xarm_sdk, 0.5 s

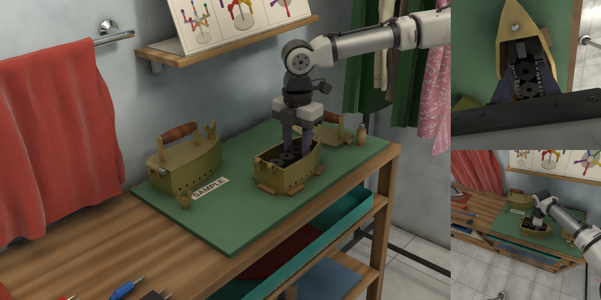R 669 300 80, 1 1 -100, -77 -63 -1, 40. Base. Camera -264 554 603, 88 -8 -47, -13 -99 -7
arm.set_servo_cartesian([669.3, 300.0, 80.3, -179.3, 0.1, -50.6])
arm.set_gripper_position(310)
base.move(0.0, 0.0, 0.0)

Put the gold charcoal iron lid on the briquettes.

arm.set_servo_cartesian([692.3, 271.2, 198.3, -179.1, -7.2, -31.3])
arm.set_gripper_position(433)
base.move(-0.1, 0.1, 0.0)
